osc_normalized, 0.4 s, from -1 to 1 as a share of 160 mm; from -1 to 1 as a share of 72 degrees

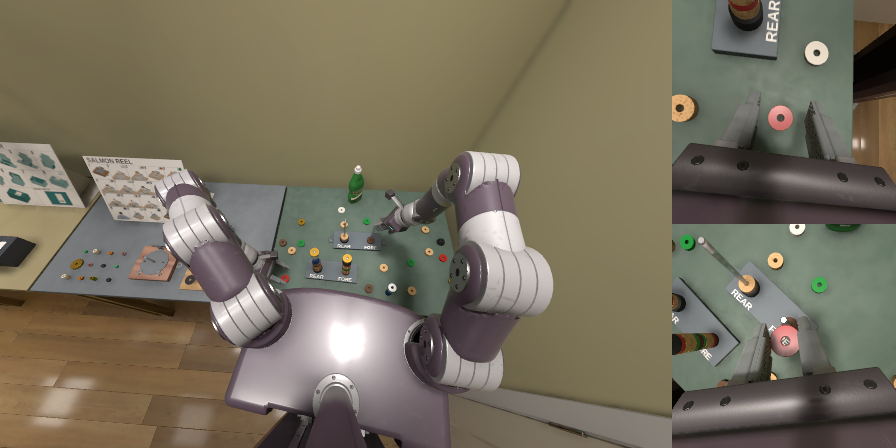R 474 -72 187, 26 44 -86, 87 -50 1, 31. L 251 267 58, 1 -57 -82, -100 -1 -1, 50. Base. Camera 10 14 914, 51 9 -86, 18 -98 0

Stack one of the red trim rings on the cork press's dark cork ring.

[0.061, 0.102, -0.014, 0.000, 0.000, 0.000, 0.40, -0.001, 0.003, 0.001, 0.000, 0.000, 0.000, -0.06, 0.000, 0.000, 0.000]
